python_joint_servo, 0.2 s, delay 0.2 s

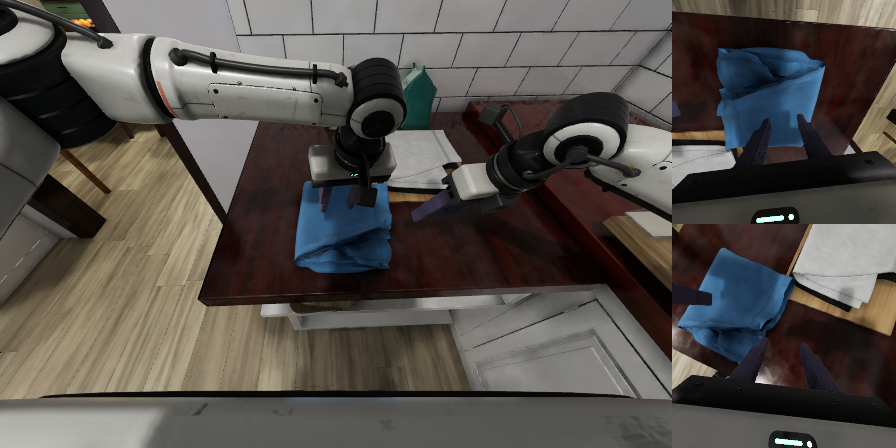R joints 67 62 -61 123 -104 80 42, 464 -206 956, 34 24 -91, 29 -95 -14, 60. L joints 103 6 -99 92 84 -90 98, 480 -2 969, 30 16 -94, -23 97 9, 49. Torso joints 358. Base. Head 0 52. Camera 145 -1 1320, 62 0 -78, 0 -100 0
right.servo_j([1.164, 1.077, -1.064, 2.143, -1.817, 1.392, 0.737])
right.gripper.move(0.060)
left.servo_j([1.792, 0.101, -1.721, 1.603, 1.467, -1.570, 1.707])
left.gripper.move(0.049)
torso.move(0.358)
base.move(0.000, 0.000, 0.000)
head.move(0.000, 0.900)

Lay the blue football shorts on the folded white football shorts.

right.servo_j([1.228, 0.780, -1.142, 1.972, -2.071, 1.463, 0.891])
left.servo_j([1.779, 0.332, -1.770, 2.006, 1.245, -1.447, 1.859])
left.gripper.move(0.057)
head.move(0.002, 0.900)
